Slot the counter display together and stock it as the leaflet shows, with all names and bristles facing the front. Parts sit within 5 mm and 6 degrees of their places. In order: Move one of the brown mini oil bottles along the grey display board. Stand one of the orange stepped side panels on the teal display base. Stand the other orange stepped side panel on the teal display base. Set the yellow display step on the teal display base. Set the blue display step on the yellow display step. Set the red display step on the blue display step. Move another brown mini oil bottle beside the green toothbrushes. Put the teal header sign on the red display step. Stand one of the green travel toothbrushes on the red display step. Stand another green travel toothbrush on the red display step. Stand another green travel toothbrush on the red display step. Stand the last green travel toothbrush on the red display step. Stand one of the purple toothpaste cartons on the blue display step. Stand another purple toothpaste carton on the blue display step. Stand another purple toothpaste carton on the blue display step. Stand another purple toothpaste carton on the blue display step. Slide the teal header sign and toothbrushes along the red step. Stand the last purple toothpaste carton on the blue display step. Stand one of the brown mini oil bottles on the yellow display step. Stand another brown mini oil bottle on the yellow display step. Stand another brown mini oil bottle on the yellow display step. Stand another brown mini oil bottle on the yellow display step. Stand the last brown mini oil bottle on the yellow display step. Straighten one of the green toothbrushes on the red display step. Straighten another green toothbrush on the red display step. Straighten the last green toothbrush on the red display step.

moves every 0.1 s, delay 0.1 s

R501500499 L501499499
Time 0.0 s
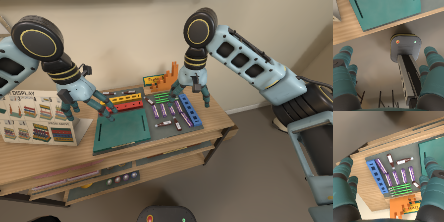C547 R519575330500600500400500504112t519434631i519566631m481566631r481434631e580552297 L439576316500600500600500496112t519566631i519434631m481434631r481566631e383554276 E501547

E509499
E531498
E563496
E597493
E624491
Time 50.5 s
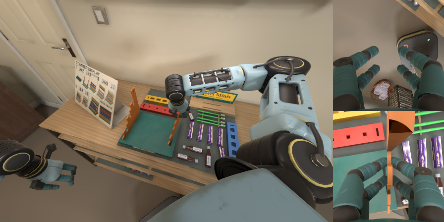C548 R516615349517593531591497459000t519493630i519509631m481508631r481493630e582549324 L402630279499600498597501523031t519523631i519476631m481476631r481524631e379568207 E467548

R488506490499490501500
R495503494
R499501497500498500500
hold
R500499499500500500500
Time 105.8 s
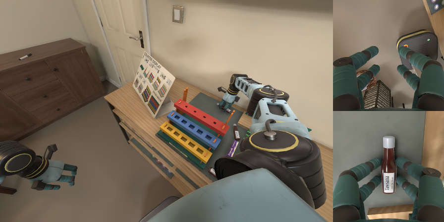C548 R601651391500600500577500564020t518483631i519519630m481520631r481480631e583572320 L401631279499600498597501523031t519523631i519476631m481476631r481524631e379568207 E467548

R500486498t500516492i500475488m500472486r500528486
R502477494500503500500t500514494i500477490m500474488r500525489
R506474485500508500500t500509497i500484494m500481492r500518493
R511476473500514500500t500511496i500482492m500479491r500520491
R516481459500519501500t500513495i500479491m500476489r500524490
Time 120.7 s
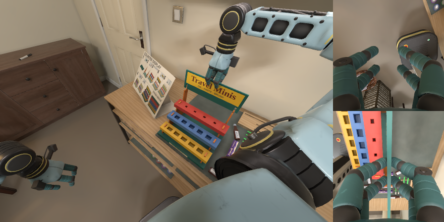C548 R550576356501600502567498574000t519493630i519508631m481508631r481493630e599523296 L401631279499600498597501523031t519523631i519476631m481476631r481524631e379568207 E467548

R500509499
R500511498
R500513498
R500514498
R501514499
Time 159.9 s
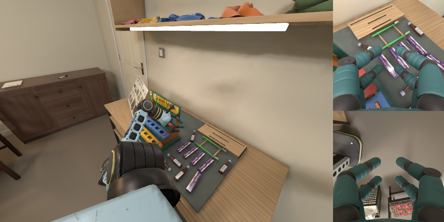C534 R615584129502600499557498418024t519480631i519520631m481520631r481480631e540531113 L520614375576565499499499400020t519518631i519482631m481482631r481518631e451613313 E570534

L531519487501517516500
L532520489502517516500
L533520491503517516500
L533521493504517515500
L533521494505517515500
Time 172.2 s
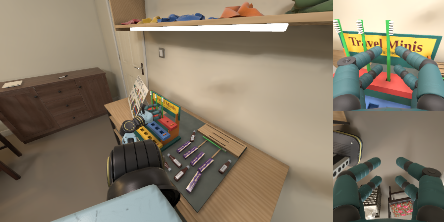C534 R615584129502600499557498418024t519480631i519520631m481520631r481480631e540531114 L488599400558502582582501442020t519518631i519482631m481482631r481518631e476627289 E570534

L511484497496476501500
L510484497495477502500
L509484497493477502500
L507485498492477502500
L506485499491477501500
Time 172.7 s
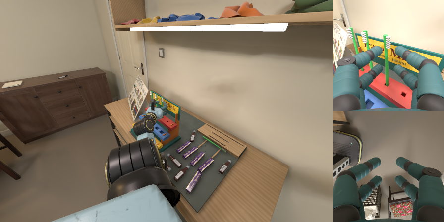C534 R615584129502600499557498418024t519480631i519520631m481520631r481480631e539531114 L492591399523511597597502476020t519518631i519482631m481482631r481518631e501625285 E570534

L506486500489478501500
L505485500488478500500
L504486501486479499500
L503486502485480498500
L504487504484481498500
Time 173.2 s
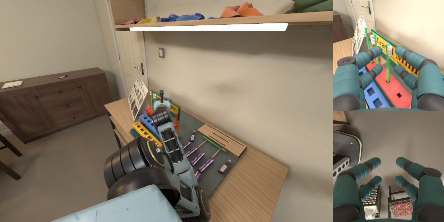C534 R615584129502600499557498418024t519480631i519520631m481520631r481480631e539531114 L494586399495525597600501505020t519518631i519482631m481482631r481518631e521616289 E570534

L503487505484482497500
L503488505483483496500
L502488505482484495500
L501489506482485494500
L500490506482486493500
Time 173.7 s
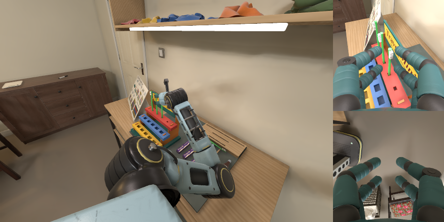C534 R615584129502600499557498418024t519480631i519520631m481520631r481480631e539531113 L495581400472548583595500531020t519518631i519482631m481482631r481518631e537599299 E570534

L499490506481487491500
L499491506481488490500
L499492507481489489500
L499493507481490488500
L499494506481492488500
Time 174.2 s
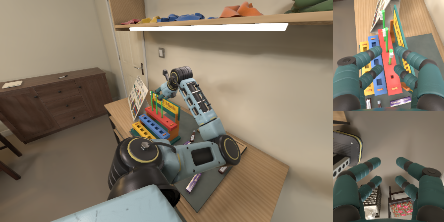C534 R615584129502600499557498418024t519480631i519520631m481520631r481480631e539531113 L496577402466575557586501551020t519518631i519482631m481482631r481518631e541577316 E570534

L499495506481493487500
L499496506482494486500
L499497505482494485500
Re501501500 L498498504482495485500e482460526
L498499504482496485500e481454521
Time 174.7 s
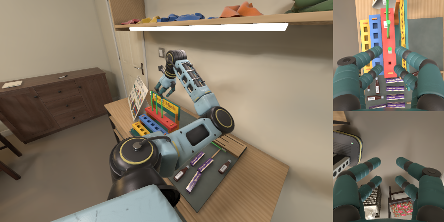C534 R615584129502600499557498418024t519480631i519520631m481520631r481480631e539531113 L496576404476592532581500559020t519518631i519482631m481482631r481518631e537564327 E570534

L498499503482497485500e478453519
L498500503483498486500e475457517
L498500502486499488500
L499500501490499491500e480477512
L499500501495499494500
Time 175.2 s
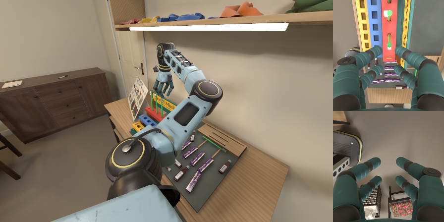C534 R615584129502600499557498418024t519480631i519520631m481520631r481480631e539531113 L496576405496600504578501563020t519518631i519482631m481482631r481518631e526544337 E570534

L499500500498500497500
hold
hold
hold
L495506504t500501500r500501500e497496501
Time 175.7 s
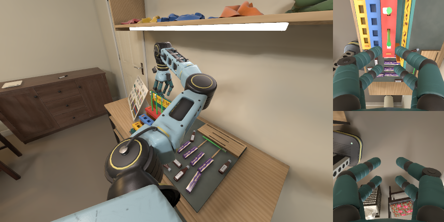C534 R615584129502600499557498418024t519480631i519520631m481520631r481480631e539531113 L496576405500600500578500563020t519518631i519482631m481482631r481518631e524542338 E570534

L492512508500499500500e494495503
L492515508e495497502
L495515505
L498513502
L499511500
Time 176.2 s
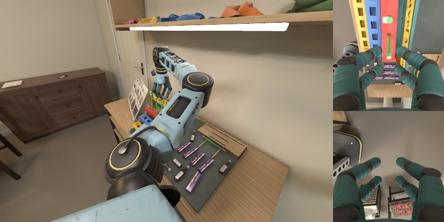C534 R615584129502600499557498418024t519480631i519520631m481520631r481480631e539531113 L494581407500600500577500564021t519519631i519482631m481482631r481519631e523542338 E570534

L499511499
L499510499
L499507499
hold
L499501500
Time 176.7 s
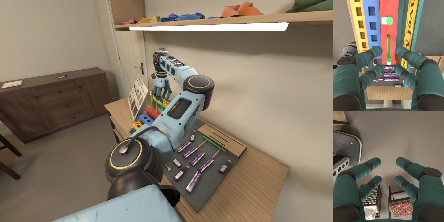C534 R615584129502600499557498418024t519480631i519520631m481520631r481480631e539531113 L494585407500600500577500564021t519519631i519482631m481482631r481519631e524544338 E570534

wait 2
L501500497t500499500
L503499495500501499500t500494498i500507498m500508498r500493498
L505499493t500497500i500502500m500502500r500497500
L505499493t500494498i500510497m500510497r500491497
Lt500501501i500499501m500499501r500502501
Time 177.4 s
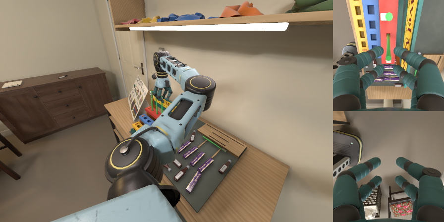C534 R615584129502600499557498418024t519480631i519520631m481520631r481480631e539531113 L496586406501600500578499563014t519515631i519485630m481486630r481515630e526544337 E570534

Li500498501m500498501r500502501
L499500499
hold
hold
Lt500495500i500505500m500505500r500496500
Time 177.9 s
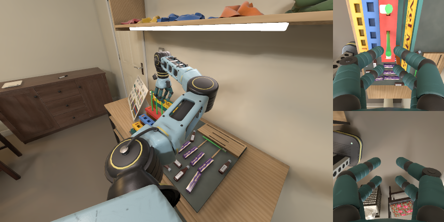C534 R615584129502600499557498418024t519480631i519520631m481520631r481480631e539531113 L496586405501600500578499563015t519516631i519485631m481485631r481516631e526544336 E570534

Li500505500
Lt500495500i500505500m500505500r500495500
Lt500495500i500505500m500505500r500495500
Lt500499500i500500499m500505500r500496500
Li500500499m500505500r500495500
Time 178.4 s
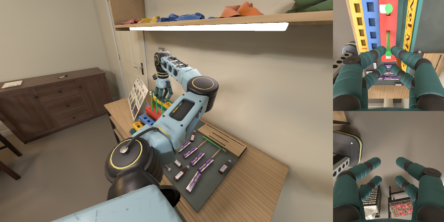C534 R615584129502600499557498418024t519480631i519520631m481520631r481480631e539531113 L496586405501600500578499563006t519511632i519488632m481491631r481510631e526544337 E570534

Li500500499m500505500r500495500
hold
Lt500495498i500506498m500505497r500495498
Lt500489495i500515494m500514492r500487493
Lt500484492i500523488m500522486r500479487
Lt500485492i500524487m500522486r500478486
Li500523488r500479487
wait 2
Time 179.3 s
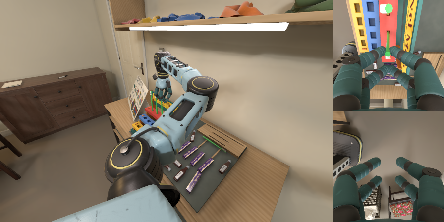C534 R615584129502600499557498418024t519480631i519520631m481520631r481480631e539531113 L496586405501600500578499563003t519508630i519489630m481496630r481506630e526544336 E570534

Lt500486493
L499499499500501500500
L499498499500502500500
L498498499500506500500
L497499499500511500500
L496499498500516500500
L496500498500520500500
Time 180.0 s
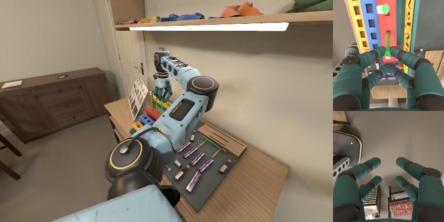C534 R615584129502600499557498418024t519480631i519520631m481520631r481480631e539531113 L496585405500600500584500554003t519508630i519489630m481496630r481506630e526544336 E570534

L496499498500522500500
L496499498500523500500e500497499
L495499498500524500500e499494499
L495500498500524500500
L495500499500524500500
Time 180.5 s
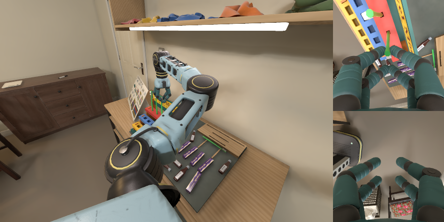C534 R615584129502600499557498418024t519480631i519520631m481520631r481480631e539531113 L494585404500600500598500522003t520509630i519489631m481496630r481506630e526542336 E570534

L495500499500524500500
L495500499500524500500
L495500500500524500500
L495500500500524500500t497485493i501524487
L495500501500524500500
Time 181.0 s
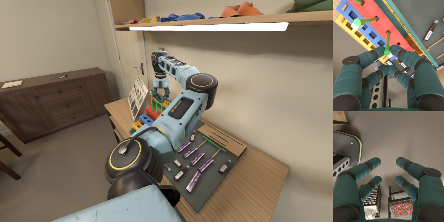C534 R615584129502600499557498418024t519480631i519520631m481520631r481480631e539531113 L493585404500600500599500487005t522509630i519488631m481496630r481506630e525542337 E570534

L495500501500524500500
L495500501500524500500t499490495i500516492m500518490r500483490
L495499501500523500500t500490496i500514493m500521488r500480489e498495499
L495499501500523500500t500489495i500515492m500522487r500479488
L496499501500524500500i500516491
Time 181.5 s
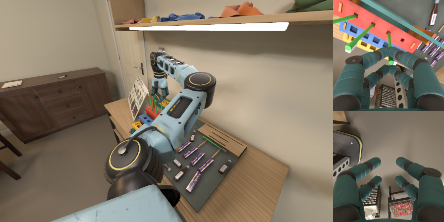C534 R615584129502600499557498418024t519480631i519520631m481520631r481480631e539531113 L491585405500600500590500456000t519505629i519495628m481496630r481506630e525541337 E570534

L496500501500524500500t500488494r500478487
L496500502500523500500i500517490
L496500502500521500500
L497500501500517500500t500494497i500509495m500514493r500487493
L497501500500512500500t500501500i500499500m500504498r500497498
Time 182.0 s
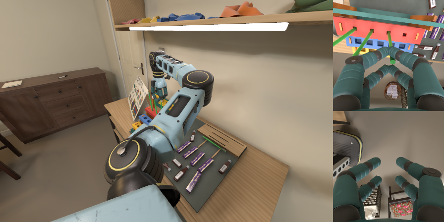C534 R615584129502600499557498418024t519480631i519520631m481520631r481480631e539531113 L490585405500600500570500428000t519505629i519495629m481496630r481506630e523540338 E570534

L498501500500507500500i500498501m500502499r500498499
Lt500501500i500498500r500498498
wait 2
Lt500494498i500508496m500511494r500489495
Lt500489495i500517492m500519489r500481490
L500500499501500499500t500491495i500514493m500515490r500484491
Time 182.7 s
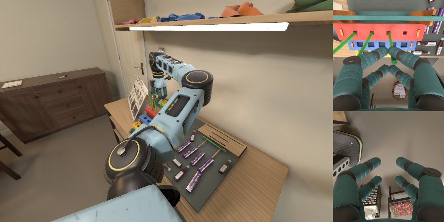C534 R615584129502600499557498418024t519480631i519520631m481520631r481480631e539531113 L490585406500600500563500423000t519506629i519492629m481495630r481508630e523540338 E570534

L501500497504499499500t500502499i500502498m500501497r500498497
L503500496506498498500t500514502i500488502m500486501r500512501
L504500495507497498500t500517502i500483503m500480502r500518502
L504500495507497498500i500485503e511495489
L504500496506498498500t499509501m500490501r500510501
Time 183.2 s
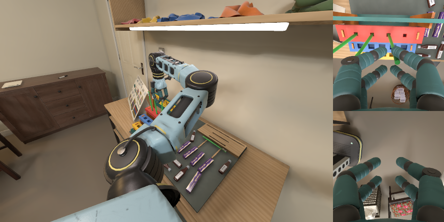C534 R615584129502600499557498418024t519480631i519520631m481520631r481480631e539531113 L491586405502600506565503424013t519515630i519487630m481487630r481514630e526540335 E570534

L503500497504499498500r500503500
Li500499500m500499500
Lm500501500r500499500
L499500500t500499500
L499500501
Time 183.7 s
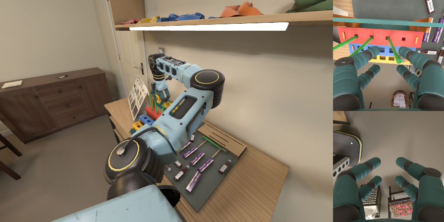C534 R615584129502600499557498418024t519480631i519520631m481520631r481480631e539531113 L492586404504599511566506425030t518524631i519478631m481477631r481523631e528538332 E570534

L501499502t500498500m500501500r500499500
L503499503
L505499505t500498500i500501500m500501500r500499500
L506499506
L507499507
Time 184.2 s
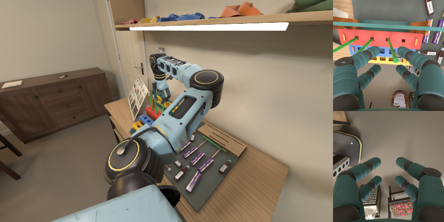C534 R615584129502600499557498418024t519480631i519520631m481520631r481480631e539531113 L494586405504599511566506425027t518522631i519478631m481478631r481522631e528538333 E570534

L506499505
L503499503
hold
hold
hold
L501500497501500503500
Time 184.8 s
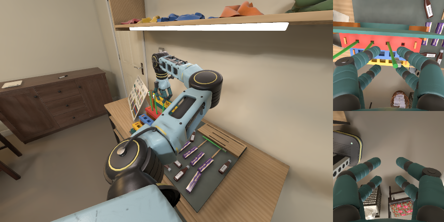C534 R615584129502600499557498418024t519480631i519520631m481520631r481480631e539531113 L496585407504599511566506425026t518521631i519479631m481479631r481521631e528539333 E570534

L503501495501501507500
L504501493501501509500
L505501492500501509500
L503500494500500507500
L501500496500500505500
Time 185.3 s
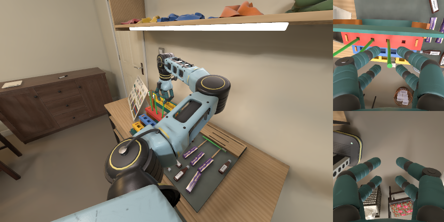C534 R615584129502600499557498418024t519480631i519520631m481520631r481480631e539531113 L497586405494599512565513425026t518521631i519479631m481479631r481521631e532541330 E570534

L501500499
L502500502
L504500504
L505500505
L506500506
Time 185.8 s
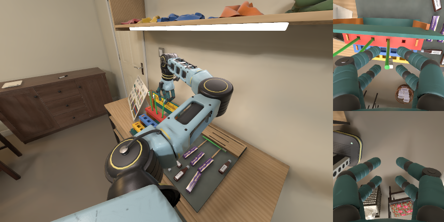C534 R615584129502600499557498418024t519480631i519520631m481520631r481480631e539531113 L499586405491599512564515425026t518521631i519479631m481479631r481521631e533543329 E570534

L506500506
hold
hold
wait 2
Lt500495500i500505500m500505500r500496500
hold
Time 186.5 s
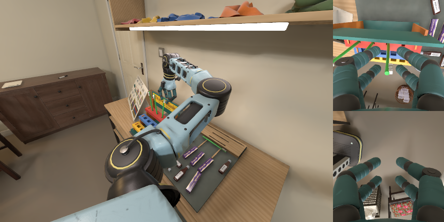C534 R615584129502600499557498418024t519480631i519520631m481520631r481480631e539531113 L501586407491599512564515425026t518521631i519479631m481479631r481521631e533543330 E570534

Lt500495500m500505500r500496500
Lt500495500i500505500m500505500r500496500
Lt500495500i500505500m500505500r500496500
Lt500495500m500505500r500496500
Lt500495500i500505500m500505500r500496500
